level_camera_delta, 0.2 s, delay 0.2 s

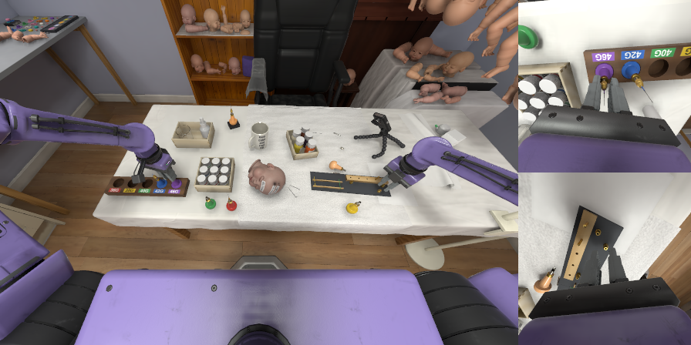R 487 591 311, 0 100 0, 50 0 -87, 18. L -339 562 334, 0 100 0, -96 0 27, 18. Base. Head 0 58. Camera 651, 0 85 53, 100 0 0

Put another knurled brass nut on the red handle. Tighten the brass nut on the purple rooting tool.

R500500500500500500500 L501500500500431500500 B500500500 E500499
